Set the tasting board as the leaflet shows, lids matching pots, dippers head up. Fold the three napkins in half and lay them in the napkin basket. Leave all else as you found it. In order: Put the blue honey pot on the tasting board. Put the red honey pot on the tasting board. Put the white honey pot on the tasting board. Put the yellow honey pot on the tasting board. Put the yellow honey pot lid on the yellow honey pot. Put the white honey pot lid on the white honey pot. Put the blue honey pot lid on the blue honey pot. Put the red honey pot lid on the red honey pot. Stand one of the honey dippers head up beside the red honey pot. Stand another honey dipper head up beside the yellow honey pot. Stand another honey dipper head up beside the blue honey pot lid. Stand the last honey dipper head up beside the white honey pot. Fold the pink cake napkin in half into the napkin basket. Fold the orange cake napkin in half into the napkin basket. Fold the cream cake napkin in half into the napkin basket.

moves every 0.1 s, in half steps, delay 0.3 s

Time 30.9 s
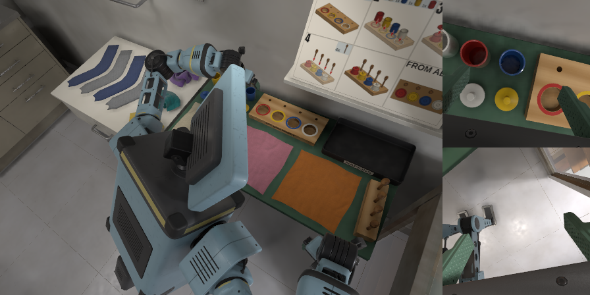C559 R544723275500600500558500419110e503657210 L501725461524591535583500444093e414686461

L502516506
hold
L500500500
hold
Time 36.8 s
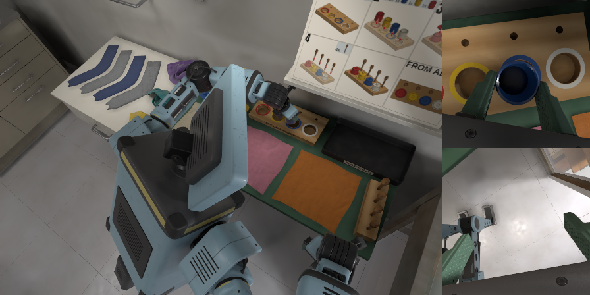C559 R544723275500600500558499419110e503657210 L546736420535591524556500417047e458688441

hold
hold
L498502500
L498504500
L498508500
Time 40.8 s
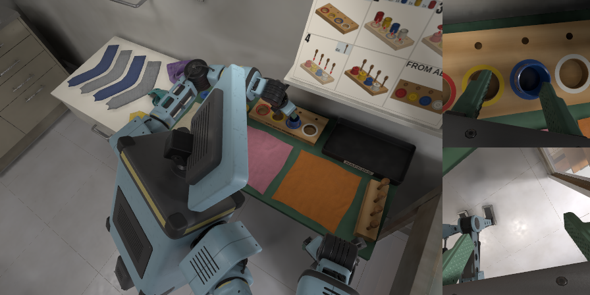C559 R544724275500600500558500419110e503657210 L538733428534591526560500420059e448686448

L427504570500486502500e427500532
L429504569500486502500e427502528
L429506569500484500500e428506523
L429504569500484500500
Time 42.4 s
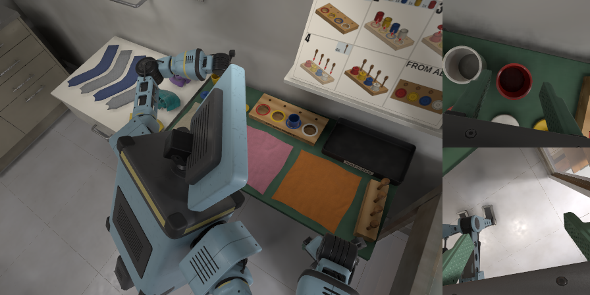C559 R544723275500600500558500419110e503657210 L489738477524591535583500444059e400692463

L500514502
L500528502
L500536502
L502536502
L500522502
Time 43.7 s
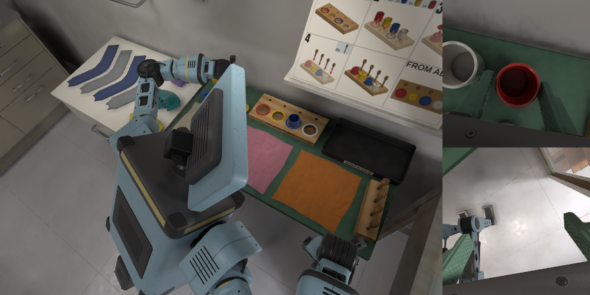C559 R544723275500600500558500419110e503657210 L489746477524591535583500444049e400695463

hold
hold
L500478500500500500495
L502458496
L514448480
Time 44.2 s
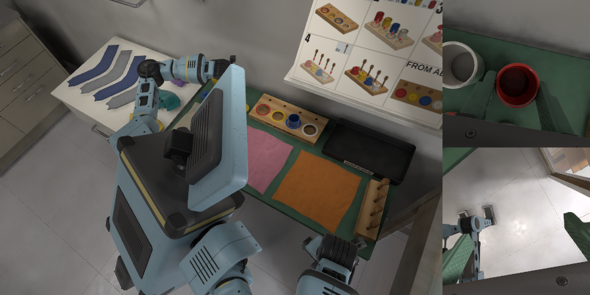C559 R544723275500600500558500419110e503657210 L489746477524591535583500444048e400695463

L529454459e534474499
L543466441500504500500e548476499
L551482431500508500500e554482495
L553494427500510500500e556490495
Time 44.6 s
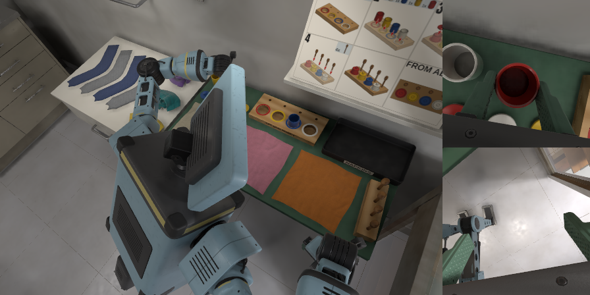C559 R544723275500600500558499419110e503657210 L492736473524591535583500444047e403691463

L550498425500512500500e560494493
L550500423500514500500e560490489
L552502425500514500500
L551504437500510500500
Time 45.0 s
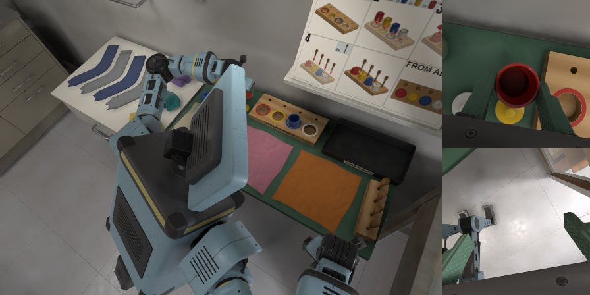C559 R544724275500600500558499419110e503657210 L503734458526591533579500438047e415688462

L547508449
L533518467
L518524484
L508516496
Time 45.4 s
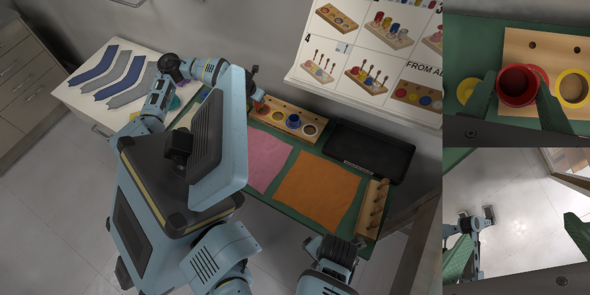C559 R544723275500600500558499419110e503657210 L514735444528591532574500433047e429687458

hold
L500500500
hold
hold
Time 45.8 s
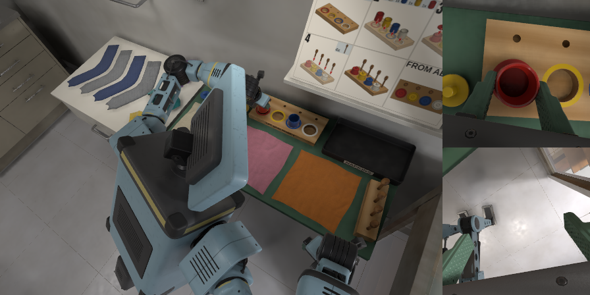C559 R544723275500600500558500419110e503657210 L516738442528591531574500433047e432689457

hold
L498504502
L498508502
L498512502
L500512500
L500510500
L502510500
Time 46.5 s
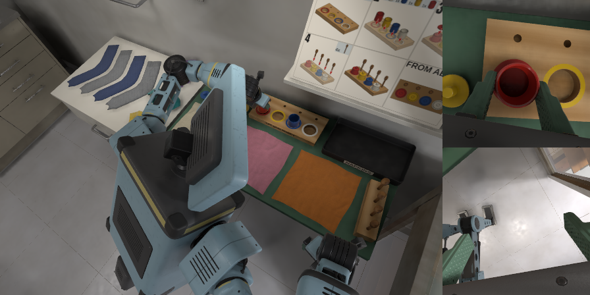C559 R544723275500600500558500419110e503657210 L516740442528591531574500433047e431690458

L500510500
L500510500
L500510500
L500510500
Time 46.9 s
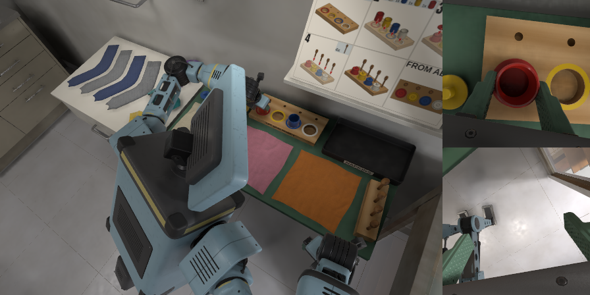C559 R544723275500600500558500419110e503657210 L516742442528591532574500433047e431691458

L500508500
L500500500
hold
hold
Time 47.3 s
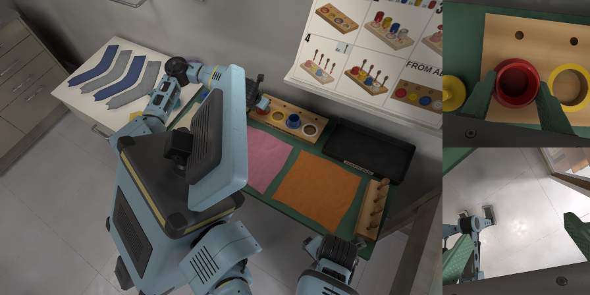C559 R544723274500600500558500419110e503657210 L516743442529590532574500433047e431692458

hold
hold
hold
L500500500500500500512
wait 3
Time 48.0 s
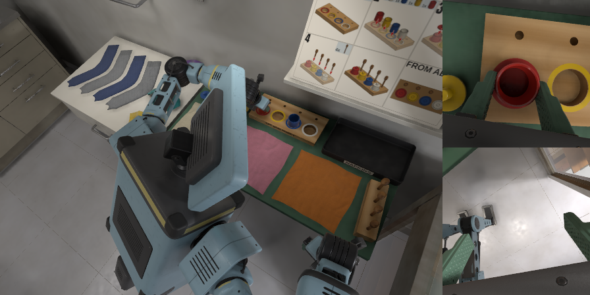C559 R544723275500600500558500419110e503657210 L516743442528591532574500433048e431692458

hold
L500490500
L500478500
L500464498
L500456498
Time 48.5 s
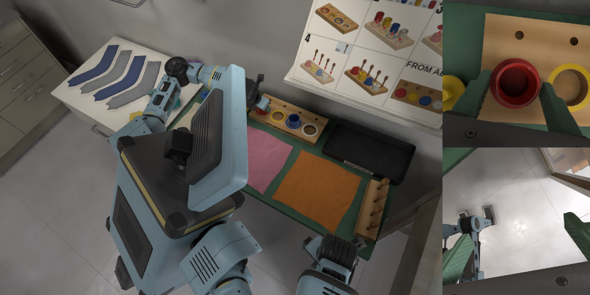C559 R544723275500600500558500419110e503657210 L516743442528591532574500433059e431691458

L500466500
L500486500
hold
hold
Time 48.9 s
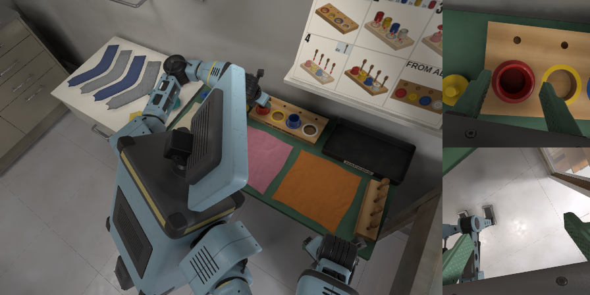C559 R544723274500600500558500419110e503657210 L516735442529591531574500433059e431688457

L484498518500498500500
L469494539500494500500
L451492559500492500500e444498517
L441492571500490500500e426498518
L434494577500490500500e422504516
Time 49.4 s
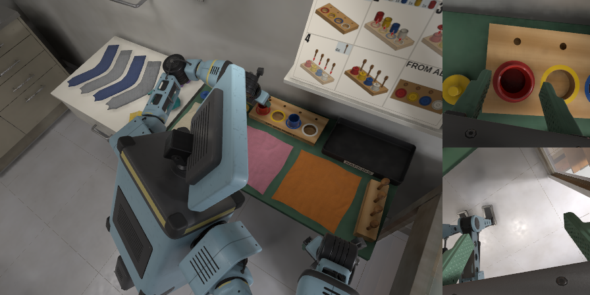C559 R544724274500600500558500419110e503657210 L514734445528591532575500434059e427689459

L432500575500492500500e420508512
L431504573500494500500e420512510
L431506573500494500500e422512504
L431506573e426512500
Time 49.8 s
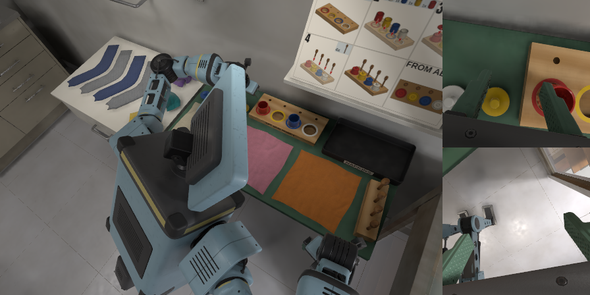C559 R544723275500600500558500419110e503657210 L501733460526590534579500439059e411689462

L433506571500496502500e432512497
L439508565498494500500e442512495
L451512557e454510495
L465516545
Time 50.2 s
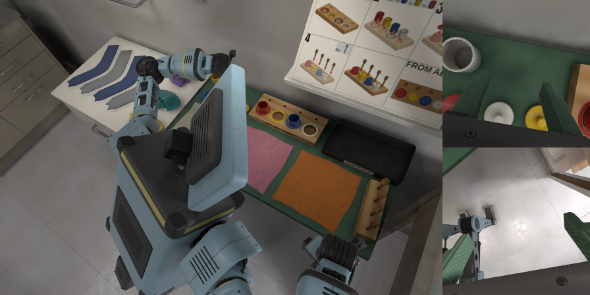C559 R544724275500600500558500419110e503657210 L486734476525590535581500442059e395692462

L479518532
L490512516
L498504504
L500500500
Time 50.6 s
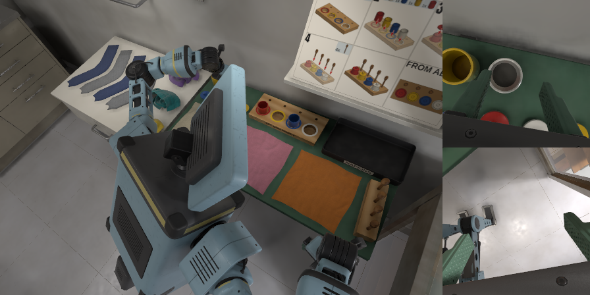C559 R544723275500600500558500419110e503657210 L477737487524591534583499444059e387694461

hold
L500504500
L500516500
L500528502
L500534502
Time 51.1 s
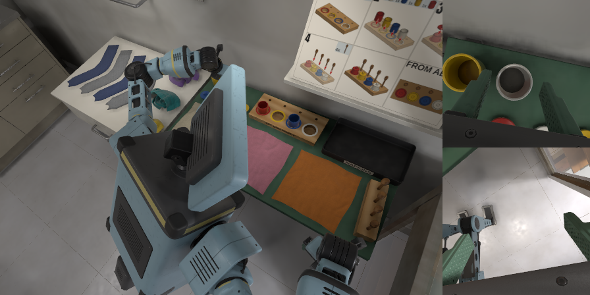C559 R544723275500600500558500419110e503657210 L476738488524591535583499444059e387694461

L502534502
L500522500
hold
L500500500
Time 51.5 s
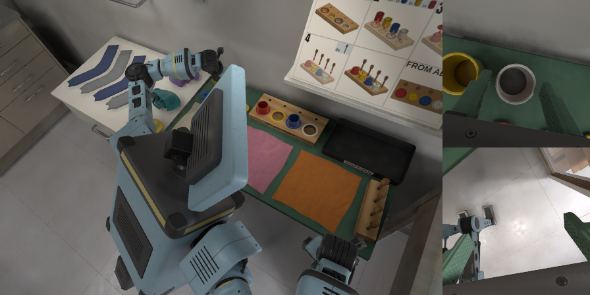C559 R544723275500600500558500419110e503657210 L476744488524591535583500444059e387696461

L500500500500500500495
hold
hold
L500500500500500500495
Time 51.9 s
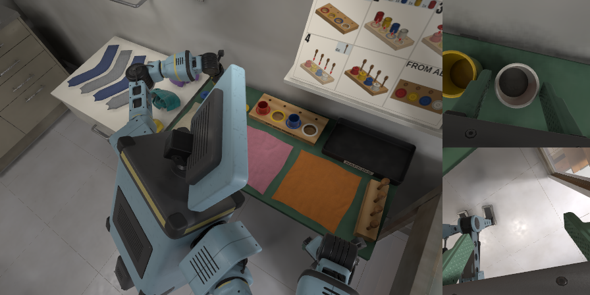C559 R544723275500600500558500419110e503657210 L476746488524591535583499444059e387697461

hold
L500500500500500500495
hold
hold
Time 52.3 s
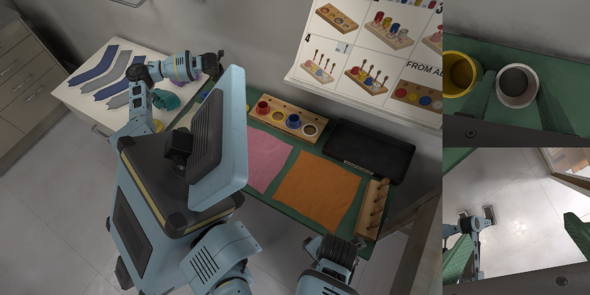C559 R544723275500600500558500419110e503657210 L476746488524591535583499444049e387697461

hold
L500500500500500500495
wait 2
L500478498
L500458494
L512452476
L525460453
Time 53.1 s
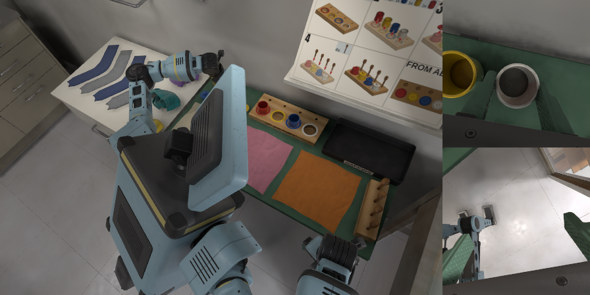C559 R544723275500600500558500419110e503657210 L476744488524591535583500444047e387696461

L535474433e536482505
L540484423e544480507
L538492417502504500500e546486503
L534498413500508500500e544492503
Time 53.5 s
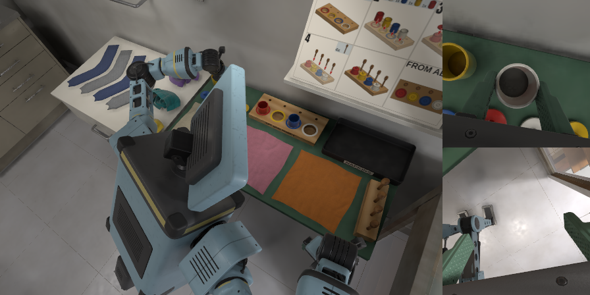C559 R544723275500600500558499419110e503657210 L480736479524591535583500444047e391693462

L534500413500510500500e544492501
L534500411500512500500e550492501
L532500413500512500500e552492499
L532500413498510500500e558488495
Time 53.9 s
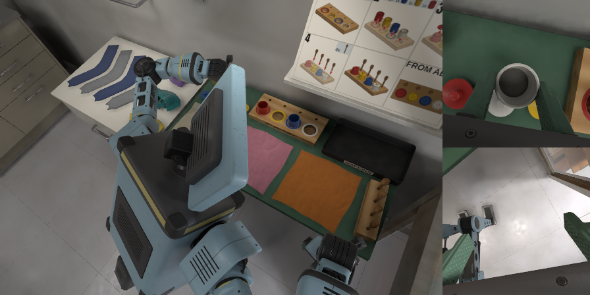C559 R544723275500600500558499419110e503657210 L488735461526590534580500440047e401691463

L538502415498510500500
L542500417500512500500
L548500421500512500500
L556500425500512500500e582492482
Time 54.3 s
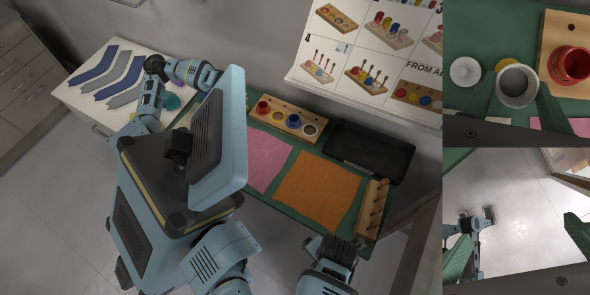C559 R544723275500600500558499419110e503657210 L496735442528591532575500434047e413689462

L563500433500512500500e579488474
L569498437500514500500e579490470
L573500442500514500500e577494466
L575500446500512500500
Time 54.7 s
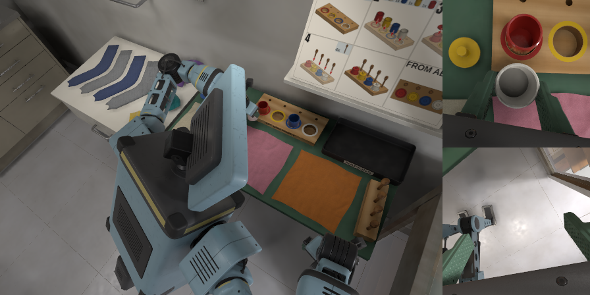C559 R544724275500600499558499419110e503657210 L509735425531591529568500427047e431687458

L577500446500512498500
L579498446500514498500
L577498448500514500500e563498455
L577498450500512500500e563496449
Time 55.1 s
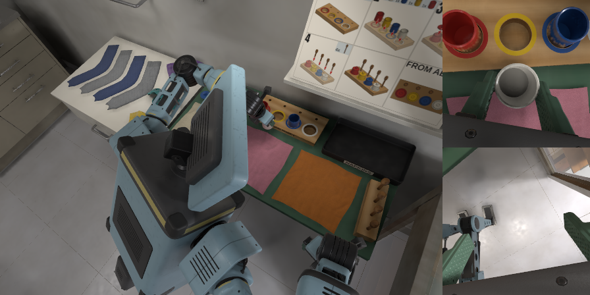C559 R544723275500600499558499419110e503657210 L524735414533591526561500421047e447687449

L583500458500514498500e557498449
L585500474500514498500e551506451
L584500494500512500500e543510455
L580500512500510500500e539510457
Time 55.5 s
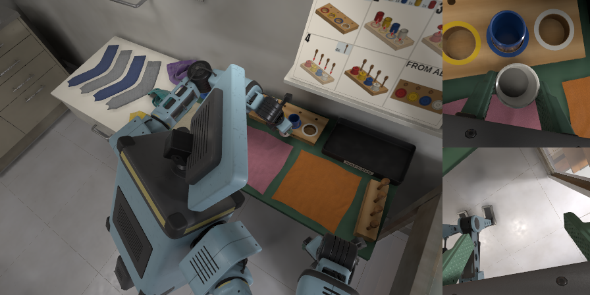C559 R544723274500600500558499419110e503657210 L541735404535591522553500415047e461686438

L569498531500506498500e529508467
L553498541
L535512531
L520520514
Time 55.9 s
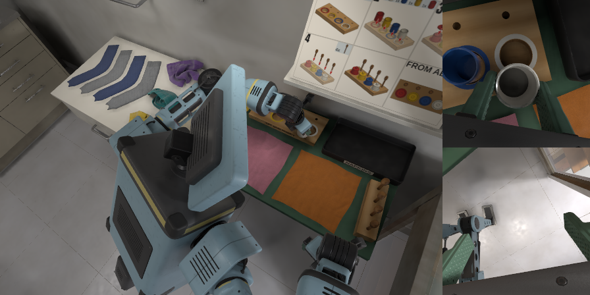C559 R544723275500600500558499419110e503657210 L558735405537591520547500412047e470688429

L508514502
L502504500
hold
hold
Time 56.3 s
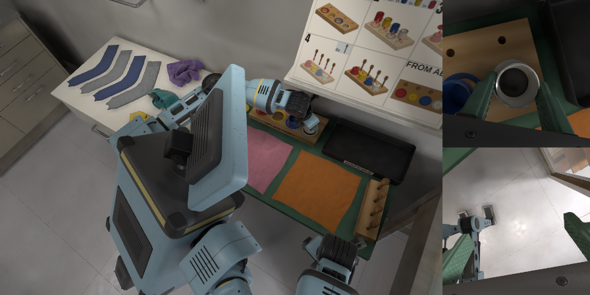C559 R544724275500600500558500419110e503657210 L563738409537591520547500412047e472691427

hold
L498502502
L496506502
L498510502
L500510500
L500510500
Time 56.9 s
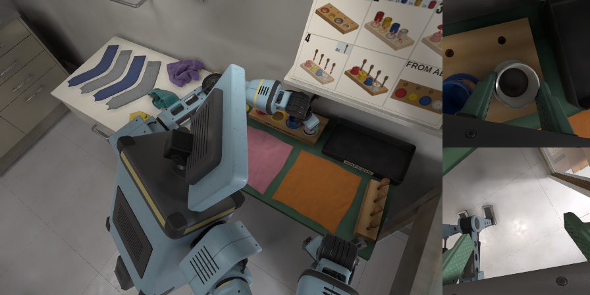C559 R544723275500600500558500419110e503657210 L563739409537591520547500412047e471691427

L500510500
L500512500
L500512500
L500510500
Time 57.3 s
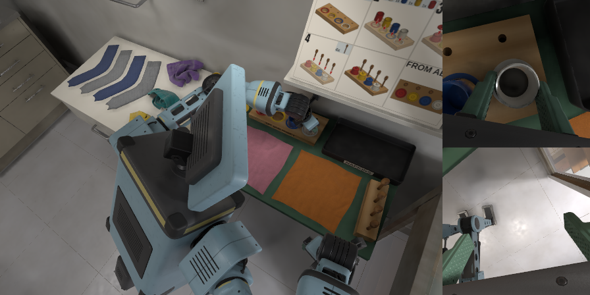C559 R544723275500600500558500419110e503657210 L563741409537591520547500412047e471692427

L500510500
L498508500
L498506500
hold
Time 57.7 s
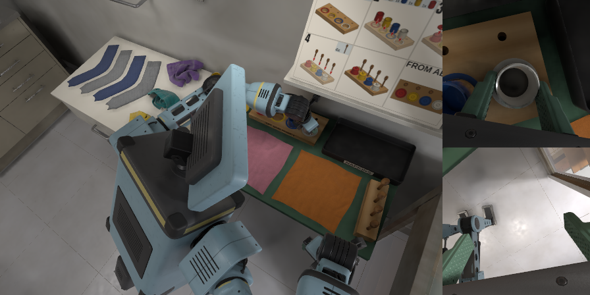C559 R544723275500600500558500419110e503657210 L563744409538591520547500412047e471694427

L500500500
hold
hold
hold
hold
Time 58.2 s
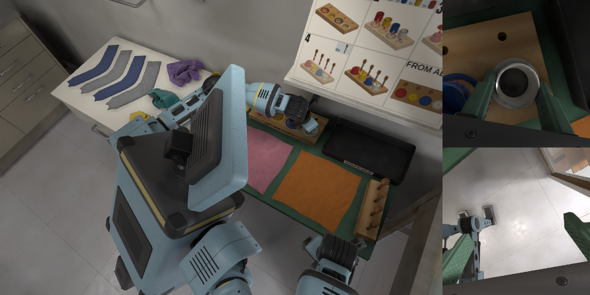C559 R544724275500600500558500419110e503657210 L563744409538591520547500412047e471694427

hold
L500500500500500500512
hold
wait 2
L498494500
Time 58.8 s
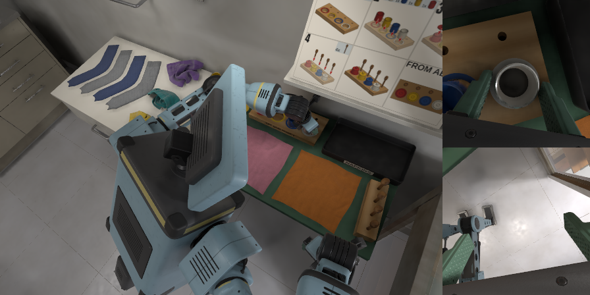C559 R544723275500600500558500419110e503657210 L563744409538591520547500412059e471694427

L498484500
L500470500
L500460500
L500464500
L500482500
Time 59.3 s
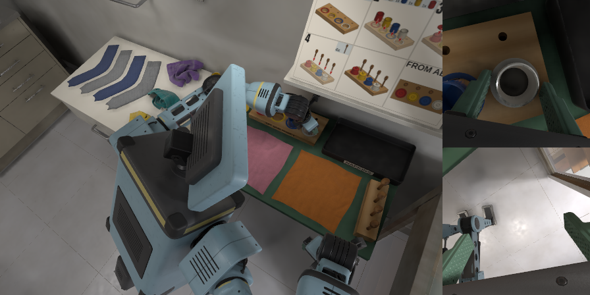C559 R544723275500600500558500419110e503657210 L563741409537591520547500412059e471692428

hold
hold
hold
L480500510500498500500
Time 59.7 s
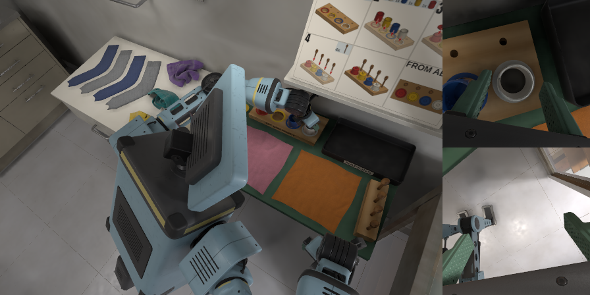C559 R544723275500600500558500419110e503657210 L563736409537591520547500412059e471690427

L456498521500494500500
L433496533500492500500e451488557
L417496540500490500500
L411498544500488500500
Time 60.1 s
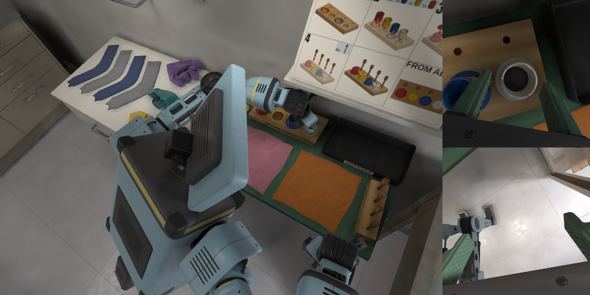C559 R544724274500600500558500419110e503657210 L558735411537591520549500413059e468690431

L413500548500486502500
L419498556500486502500
L421498564500486502500e427498550
L423500566500486502500e427498544
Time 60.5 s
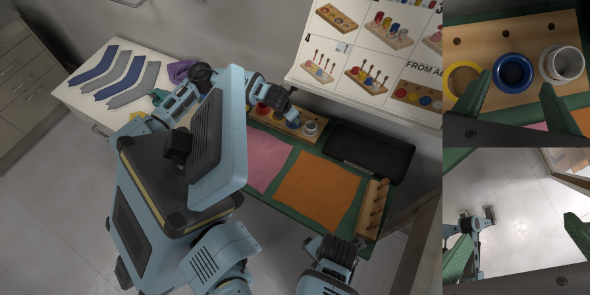C559 R544724275500600500558500419110e503657210 L540735421536590524556500417059e454689445

L425498566500486500500e423496540
L425496568500486500500
L425498568498486502500
L425500566498486502500
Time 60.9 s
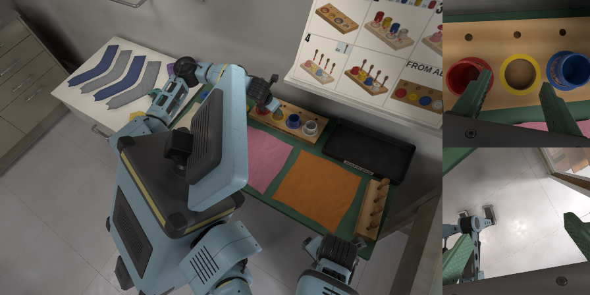C559 R544723275500600500558500419110e503657210 L524734434533590527564500423059e438688455

L425498566500486500500
L427498568500488500500e418502518
L427500570500490500500e418502512
L429502569500490500500e420506508
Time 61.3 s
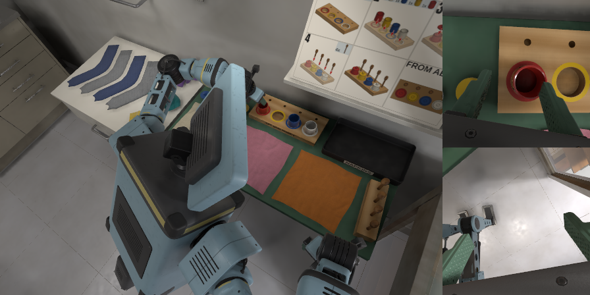C559 R544724275500600500558500419110e503657210 L508734449530591530572500430059e421690461

L431502569500492500500
L433502571500492502500
L431502573500492502500
L431504573500492500500
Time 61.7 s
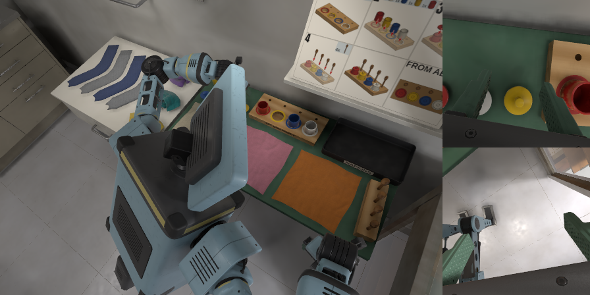C559 R544723275500600500558500419110e503657210 L492734464528590532577499436059e403691463

L431504573500492500500
L433502571500494500500
L433502569500494500500
L441506563500494500500
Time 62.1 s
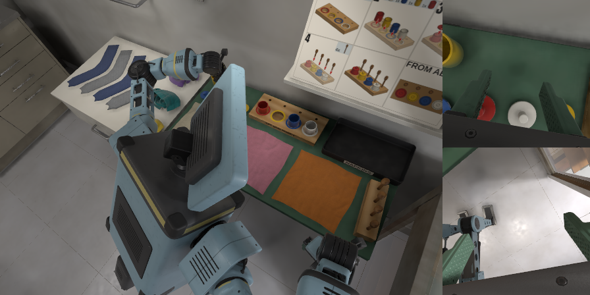C559 R544723275500600500558500419110e503657210 L477734480525591534580500440059e388694461

L453510555500494500500
L467516543
L479518530
L488512516
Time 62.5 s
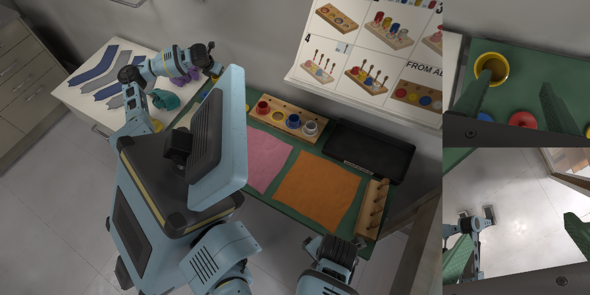C559 R544723275500600500558500419110e503657210 L465735493524591535583499444059e377696459

L496504506
hold
hold
hold
